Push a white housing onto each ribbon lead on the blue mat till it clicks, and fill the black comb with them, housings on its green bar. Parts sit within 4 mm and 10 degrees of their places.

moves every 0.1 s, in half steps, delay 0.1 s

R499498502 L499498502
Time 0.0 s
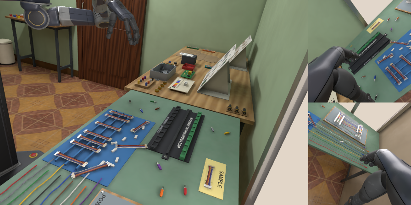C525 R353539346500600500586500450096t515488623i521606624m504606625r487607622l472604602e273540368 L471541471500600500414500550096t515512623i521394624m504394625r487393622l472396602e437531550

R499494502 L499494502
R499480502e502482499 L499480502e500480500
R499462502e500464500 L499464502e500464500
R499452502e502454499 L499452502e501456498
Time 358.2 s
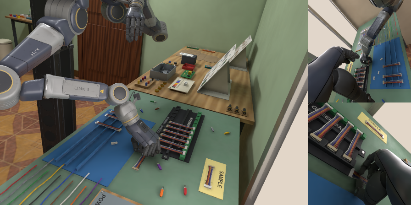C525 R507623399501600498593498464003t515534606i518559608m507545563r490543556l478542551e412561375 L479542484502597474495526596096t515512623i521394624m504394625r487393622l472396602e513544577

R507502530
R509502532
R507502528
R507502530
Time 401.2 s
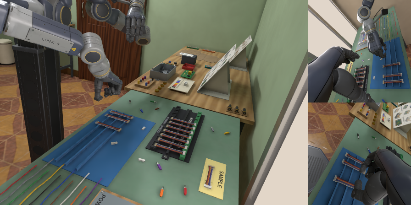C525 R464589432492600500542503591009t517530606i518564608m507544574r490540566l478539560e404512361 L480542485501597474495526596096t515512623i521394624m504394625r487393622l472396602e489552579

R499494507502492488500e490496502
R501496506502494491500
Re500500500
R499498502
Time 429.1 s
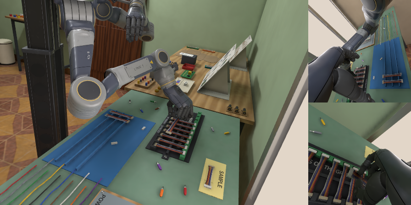C525 R538601431501600499577499436003t516533607i519557608m506545563r490543556l478542551e469567389 L480542485501597474495526597096t515512623i521394624m504394625r487393622l472396602e494547583

R532512559499568498500e601516601
R526510549500556500500e575504586
R523510546500550500500e582462559
R528512552498558501500e609408552
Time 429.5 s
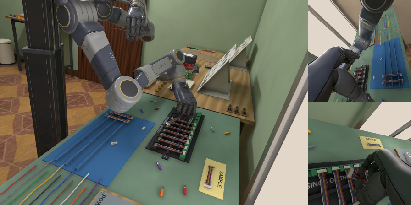C525 R544604442500600499544499410003t516533607i519557608m506545563r490543556l478542551e484570404 L480542485501597474495526597096t515512623i521394624m504394625r487393622l472396602e494546583

R539512559500572500500e610396577
R542512562502576499500e582424603
R536510561502572499500e555452614
R528508552500560500500e530476606
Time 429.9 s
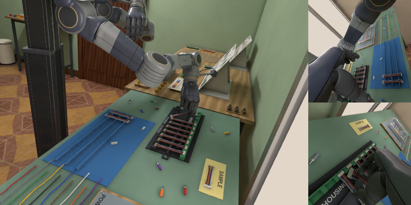C525 R553607455499600498493498400003t516533607i519557608m506545563r490543556l478542551e505552420 L480542485501597474495526597096t515512623i521394624m504394625r487393622l472396602e494546583

R521506537500546500500e514486588
R510514518502528499500e507494554
R503520503
R497528497
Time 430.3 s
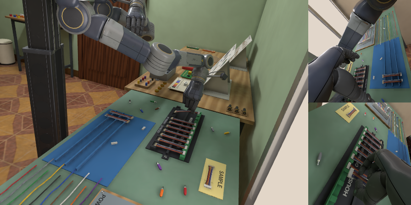C525 R557610462499600498464498407003t516533607i519557608m506545563r490543556l478542551e509548439 L479542485501597474495526596096t515512623i521394624m504394625r487393622l472396602e494546583

R499532498
R499528498
R497522500
R497512500
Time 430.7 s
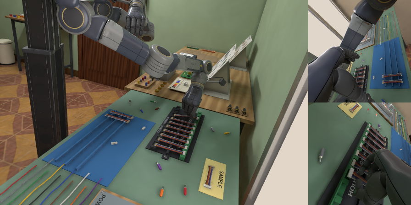C525 R557616462499600499465498407003t516533607i519557608m506545563r490543556l478542551e508550441 L480542485501597474495526596096t515512623i521394624m504394625r487393622l472396602e494546583

hold
hold
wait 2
R497498497
hold
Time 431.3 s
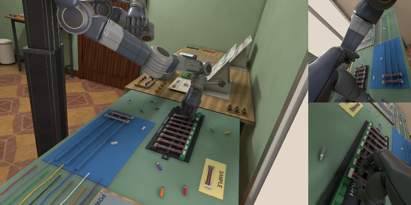C525 R557617462499600499465499406003t516533607i519557608m506545563r490543556l478542551e508551441 L480542485501597474495526596096t515512623i521394624m504394625r487393622l472396602e494547583

hold
R494502500
R494504500
R497508500
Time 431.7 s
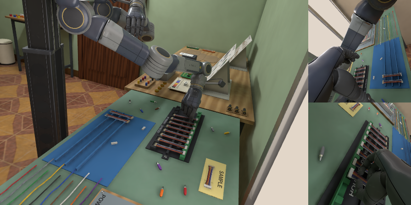C525 R556618462499600499465499406003t516533607i519557608m506545563r490543556l478542551e508551441 L480542485501597474495526596096t515512623i521394624m504394625r487393622l472396602e494547583

R497508500
R497506500
hold
hold
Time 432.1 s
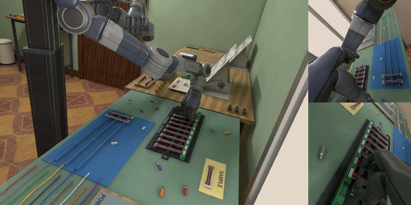C525 R557619462499600499465498406003t516533607i519557608m506545563r490543556l478542551e508552442 L480542485501597474495526596096t515512623i521394624m504394625r487393622l472396602e494547583

hold
Rt500502499i500497499
R497498500t500501500i500499500
Rt500498500i500502500
Rt500497500i500503500
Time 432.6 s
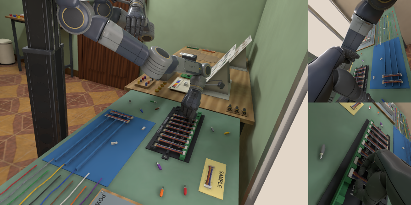C525 R556619462499600499465498406003t516533607i518557608m506545563r490543556l478542551e508552442 L480542485501597474495526596096t515512623i521394624m504394625r487393622l472396602e494547583

Rt500495501i499506500m500500501
Rt501497500i499506500m500499505r500499502l500500503
Rm500500506r500498506l501498505
Rt501500499m500500506r500499504l501497505
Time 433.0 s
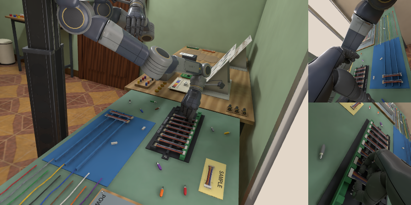C525 R556619462499600499465498406010t516529607i518564608m506544566r490542557l478542552e508552442 L480542485501597474495526596096t515512623i521394624m504394625r487393622l472396602e494547583

Rm500500506r500499506l501498504
R499496498m500499505r500499505l500500503
R499486498t501500500r500498503l500500502
R496472498r500500502l500500502
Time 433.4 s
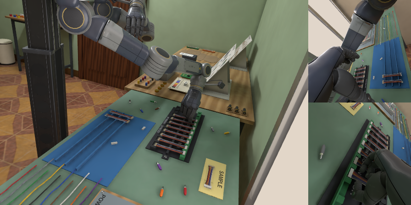C525 R557619462499600499465498406010t517529607i517565608m506543573r490540564l479540558e508551442 L480542485501597474495526596096t515512623i521394624m504394625r487393622l472396602e494547583

R496462498m500500501r500500501
R499460498
R499460498
R497460500e510476494
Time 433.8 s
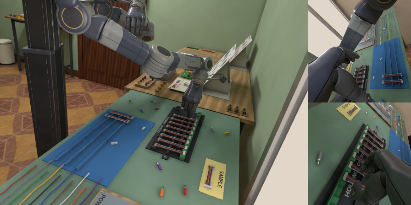C525 R557611462499600499465499406010t518529607i517565608m506543574r490540566l478539559e508549439 L479542485501597474495526596096t515512623i521394624m504394625r487393622l472396602e494547583

R497468500e509478495
Re506488500
R497496500
hold
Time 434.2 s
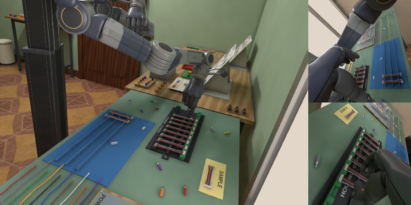C525 R556606462499600499465498406010t518529607i517565608m506543574r490540566l479539559e510546437 L479542485501597474495526596096t515512623i521394624m504394625r487393622l472396602e494547583

hold
L498500501 B500500499
L501500504500498500500 B499500497
L504498507500496500500 B497499493
L505498512500496500500 B495498489
